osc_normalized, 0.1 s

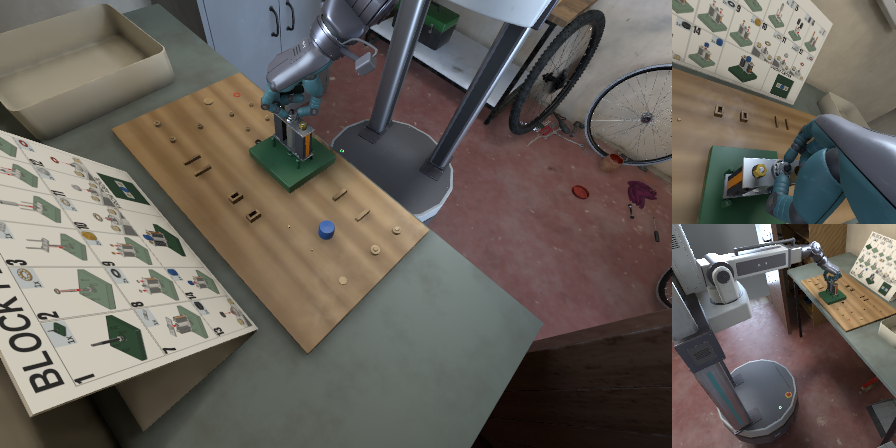R 663 -43 929, -1 0 -100, 72 -69 -1, 2, tips 17 32 104, 18 64 105, 7 33 81, -9 31 75, -17 31 65. Base. Camera 1009 247 1325, -46 -21 -86, -57 81 11

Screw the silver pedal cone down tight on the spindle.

[0.003, -0.004, 0.000, -0.002, -0.006, 0.303, 0.97, 0.000, 0.000, 0.000, 0.000, 0.000, 0.000, 0.000, 0.001, 0.006, 0.000, 0.000, 0.000, -0.003, 0.003, 0.013, 0.000, 0.000, 0.000]
